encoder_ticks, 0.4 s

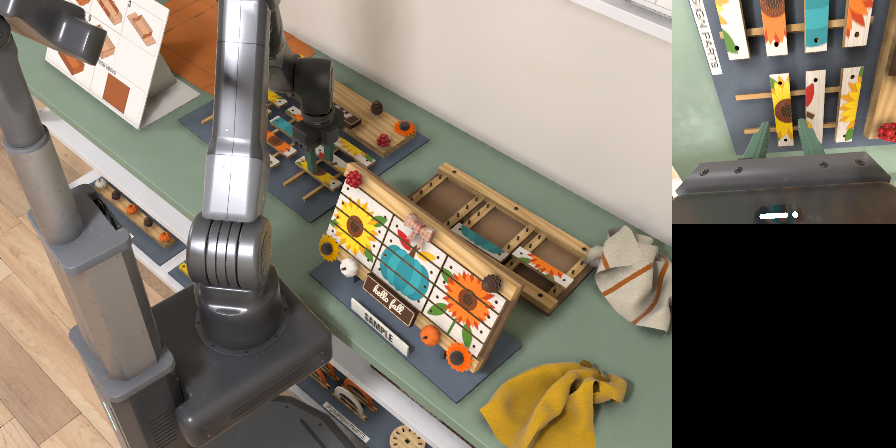R joints -44 48 96 -1 37 128, 436 273 58, 0 -1 -100, 99 11 0, 40. Torso joints 494. Base. Camera -300 -776 1229, 40 55 -73, 79 -61 -2
1546,2592,3137,2041,2467,3509,40,494,0,0,2048

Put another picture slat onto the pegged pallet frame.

1545,2623,3138,2040,2435,3511,40,495,0,0,2048
